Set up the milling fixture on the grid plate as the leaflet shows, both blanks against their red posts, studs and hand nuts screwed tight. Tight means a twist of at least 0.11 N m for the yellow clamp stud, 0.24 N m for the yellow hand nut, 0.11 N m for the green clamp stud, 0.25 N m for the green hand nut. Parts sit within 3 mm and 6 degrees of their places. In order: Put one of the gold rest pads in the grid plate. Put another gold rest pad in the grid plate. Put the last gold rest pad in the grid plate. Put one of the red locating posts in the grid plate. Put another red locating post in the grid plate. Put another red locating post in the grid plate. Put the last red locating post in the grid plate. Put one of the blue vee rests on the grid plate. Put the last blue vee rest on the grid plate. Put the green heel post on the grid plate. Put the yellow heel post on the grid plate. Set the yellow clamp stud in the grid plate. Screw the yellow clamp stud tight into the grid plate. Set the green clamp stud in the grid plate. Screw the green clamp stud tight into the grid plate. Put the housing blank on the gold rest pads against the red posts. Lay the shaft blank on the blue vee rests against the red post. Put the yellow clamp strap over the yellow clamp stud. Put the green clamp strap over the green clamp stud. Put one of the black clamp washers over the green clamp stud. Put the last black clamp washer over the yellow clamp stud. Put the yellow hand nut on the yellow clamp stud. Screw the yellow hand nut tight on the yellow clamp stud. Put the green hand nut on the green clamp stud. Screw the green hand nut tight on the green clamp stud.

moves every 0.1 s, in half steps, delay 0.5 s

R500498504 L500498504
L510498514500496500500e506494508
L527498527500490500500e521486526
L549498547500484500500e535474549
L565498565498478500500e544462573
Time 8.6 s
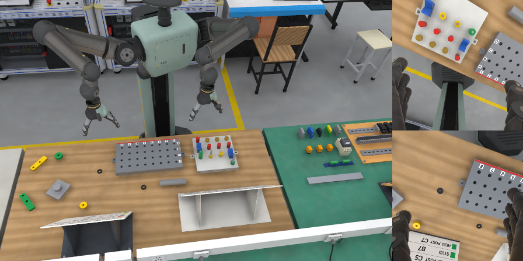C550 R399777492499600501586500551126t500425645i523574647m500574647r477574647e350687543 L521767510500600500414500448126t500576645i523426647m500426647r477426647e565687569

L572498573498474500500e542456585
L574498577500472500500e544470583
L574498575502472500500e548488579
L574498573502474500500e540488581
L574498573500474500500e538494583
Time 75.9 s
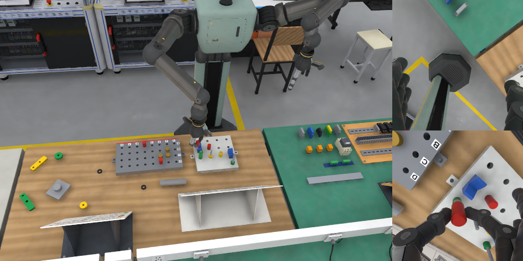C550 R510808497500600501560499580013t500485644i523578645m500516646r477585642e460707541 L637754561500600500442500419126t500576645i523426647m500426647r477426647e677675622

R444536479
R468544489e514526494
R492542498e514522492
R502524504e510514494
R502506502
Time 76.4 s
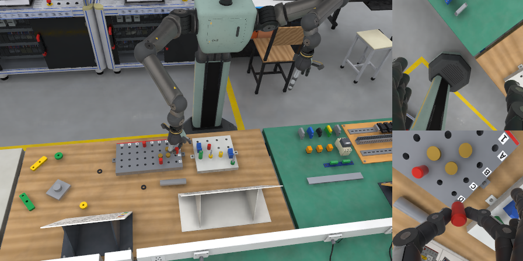C550 R484810486500600500560500580013t500485644i523577645m500516646r477581644e450709545 L637753561500600500442500419126t500576645i523426647m500426647r477426647e677675622

hold
hold
hold
R496500504502500496500
R494506504504500494500
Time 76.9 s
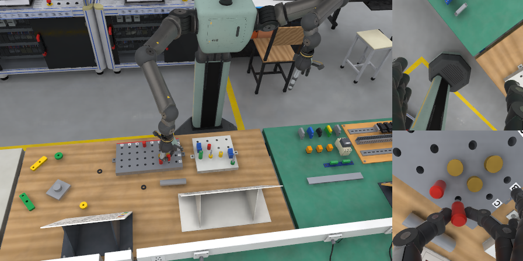C550 R477820483500600500560500580013t500485644i523577645m500516646r477580644e451714544 L637753561500600500442500419126t500576645i523426647m500426647r477426647e677674622

R496508504504500494500
R500510502
R500510502
R500510504
R498508504
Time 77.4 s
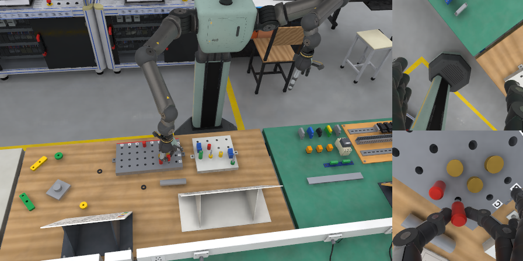C550 R476821483502600501560498580013t500485644i523577645m500516646r477580644e451714544 L637753561500600500442500419126t500576645i523426647m500426647r477426647e677674622

R498508502
R500508502
R500510502
hold
R498502502
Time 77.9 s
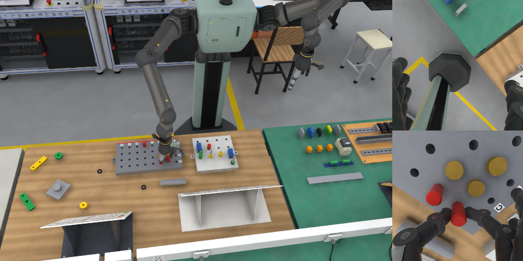C550 R476825483504600503559496580013t500485644i523577645m500516646r477580644e452717544 L637753561500600500442500419126t500576645i523426647m500426647r477426647e677674622

hold
hold
Rt500516493m500474487r500499500
Rt500505498m500490497
Rt500499500m500500501r500501500
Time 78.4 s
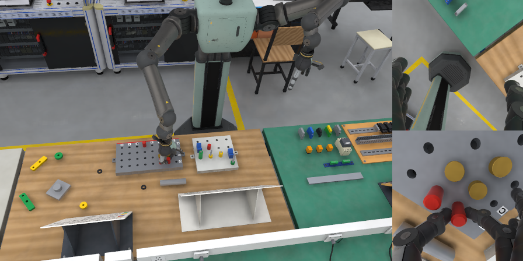C550 R476827483504600503559496580013t500485644i523577645m500516646r477580644e452719543 L637753561500600500442500419126t500576645i523426647m500426647r477426647e677674622

Rm500501500r500501500
Rt500499500
Rt500499500m500500499
Rt500497500m500502499
Rt500494500i500508496m500504499r500507496
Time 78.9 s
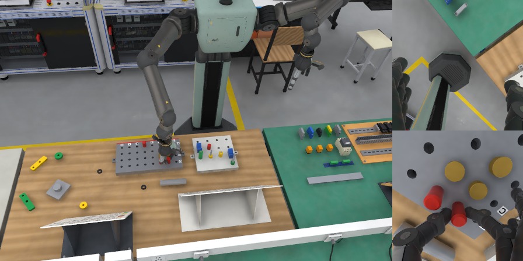C550 R476827483504600503559496580015t500484644i523577645m500517646r477579645e453719543 L637753561500600500442500419126t500576645i523426647m500426647r477426647e677674622

Ri500516491m500505500r500512493
Ri500517490m500503500r500517489
Rt500497500i500516490r500515490
Ri500510493
Ri500507494r500505495
R500496504r500503497
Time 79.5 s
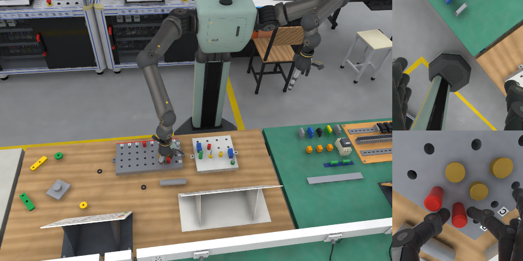C550 R476827483504600503560496580024t500479644i523581643m500521646r477583643e452719543 L637753561500600500442500419126t500576645i523426647m500426647r477426647e677674622

R500492504i500502498r500504496
R500470502i500502498r500503498
R504448504
R522434514500496500500r500504496
R547434525500490500500r500502498
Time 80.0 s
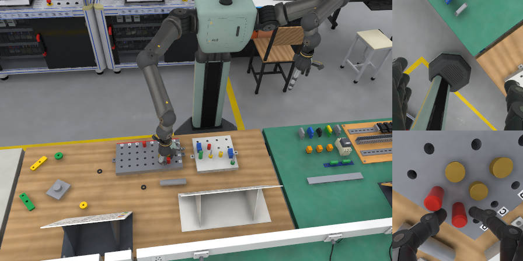C550 R476827483504600503559496580029t500476645i523600631m500523646r477599633e452719543 L637753561500600500442500419126t500576645i523426647m500426647r477426647e677674622

R573452537498486502500i500503498r500502498
R591476546498484502500t500499500e526478491
R599490548500482502500i500504496
R601494548500480502500m500501500
R599498548500480500500
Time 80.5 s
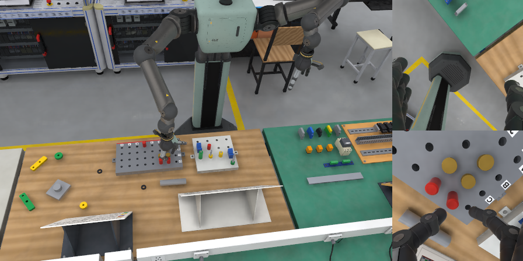C550 R480816485504600502558496582030t500476645i523598633m500523646r477601630e450713544 L637753561500600500442500419126t500576645i523426647m500426647r477426647e677674622

R599504550500482500500t500499500
R595508548498482500500
R591514548498482500500
R567526537500486500500
R536534519500492500500e540516491
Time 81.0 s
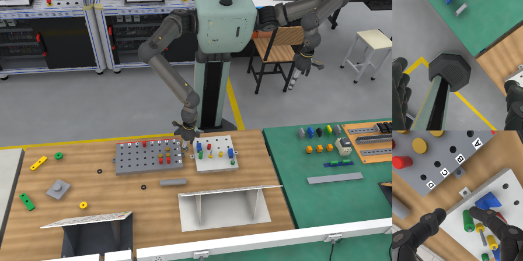C550 R505811497501600501543498590031t500475645i523602630m500523646r477603629e455707543 L637753561500600500442500419126t500576645i523426647m500426647r477426647e677675622

R514524510
hold
hold
R498498502
R498502502
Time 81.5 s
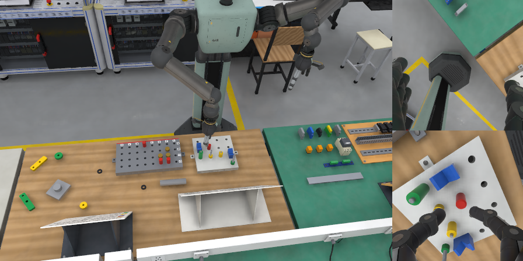C550 R527816507500600501529500596032t500474645i523602629m500524646r477603629e469710539 L637753561500600500442500419126t500576645i523426647m500426647r477426647e677675622

R500520500
R500540500498500502500t500501500m500499500
R498544502t500504500m500496500
R496536502
R498520502t500504500m500496500
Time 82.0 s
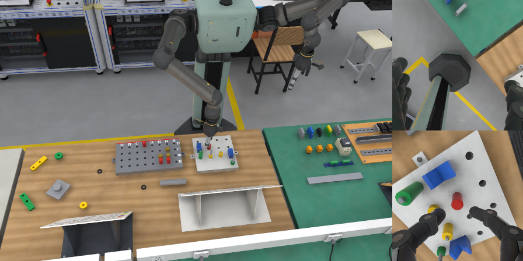C550 R529818508500600500528500596032t500474645i523602629m500524646r477603629e472711538 L637753561500600500442500419126t500576645i523426647m500426647r477426647e677675622

Rt500504500m500496500
Rt500504500m500496500
Rt500504500m500496500
Rt500504500m500496500
Rt500504500m500501500
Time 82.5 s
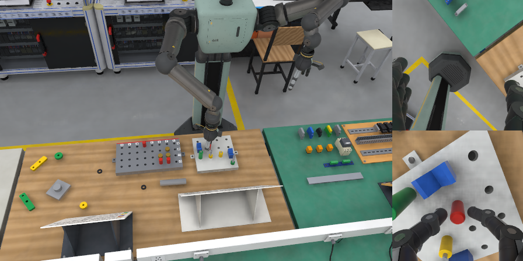C550 R529828508499600500528500596026t500477645i523602629m500521646r477603629e474717537 L637753561500600500442500419126t500576645i523426647m500426647r477426647e677675622

Rt500504498i500499501m500492497r500499501
Rt500512495i500496503m500479491r500495504
R498498502t500519490i500494505m500468483r500494505
Rt500521490i500494505m500468483r500494505
R498494502t500521490i500494505r500494505
R498482502i500493505m500468483r500494505
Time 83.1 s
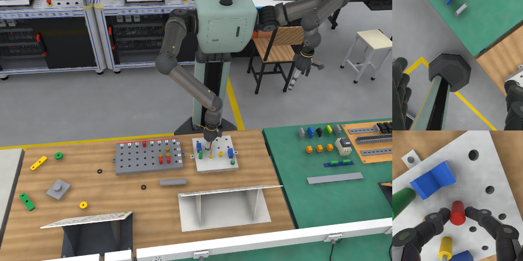C550 R529828507499600500528501596018t500482645i523602629m500518647r477603629e474717537 L637753561500600500442500419126t500576645i523426647m500426647r477426647e677675622

R498466502i500493504r500493505
R498446500i500493504r500493504
R492432500i500493504r500493504
R468434493i500494503r500493504
R438448483i500494503r500493504
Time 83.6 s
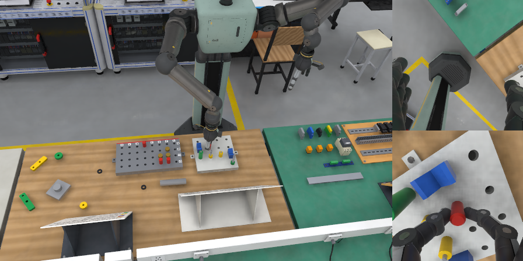C550 R529827508499600500528500596013t500484644i523595635m500515646r477595635e474717537 L637753561500600500442500419126t500576645i523426647m500426647r477426647e677675622

R418470478e446476515
R407486474i500497502r500496502e446482517
R403494472i500497502r500497501
R405498472
R405502472i500497502r500498501
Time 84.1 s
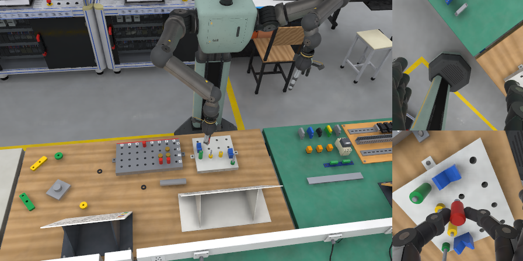C550 R522811506499600499528501596013t500484644i523583642m500515646r477584643e466707540 L638753561500600500442500419126t500576645i523426647m500426647r477426647e677675622

R411508476
R426522480
R446538485
R474544495
R492542500
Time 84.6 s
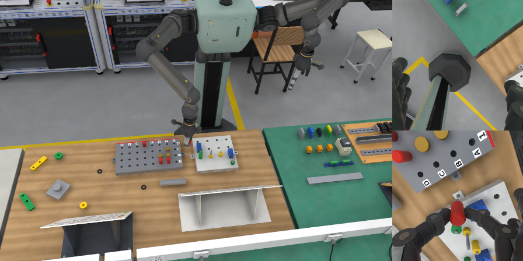C550 R500810499500600500528500596013t500484644i523580644m500515646r477579645e453705544 L637753561500600500442500419126t500576645i523426647m500426647r477426647e677675622

R500524502
hold
hold
hold
hold
